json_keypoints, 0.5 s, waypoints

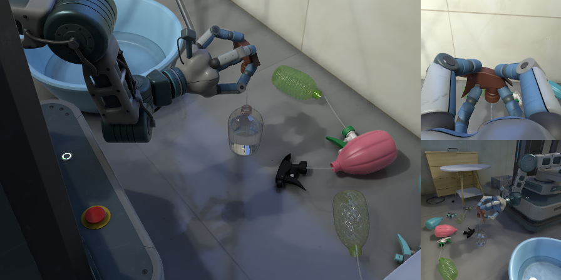R 154 -582 283, 10 -99 -1, -74 -7 -67, 45, tips 0 -34 156, 22 0 156, 0 30 157, -36 0 157. Camera -624 -83 966, 62 -33 -72, -47 -88 0
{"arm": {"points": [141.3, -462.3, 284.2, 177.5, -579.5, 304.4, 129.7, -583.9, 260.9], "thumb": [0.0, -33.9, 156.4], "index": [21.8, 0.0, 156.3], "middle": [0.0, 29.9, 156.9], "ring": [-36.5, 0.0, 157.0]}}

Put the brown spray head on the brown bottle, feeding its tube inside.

{"arm": {"points": [159.4, -462.5, 226.6, 170.1, -583.6, 241.4, 133.4, -580.8, 208.2], "thumb": [0.0, -18.6, 151.1], "index": [-3.4, 4.0, 143.0], "middle": [0.0, -2.0, 139.1], "ring": [-4.5, 4.0, 142.1]}}
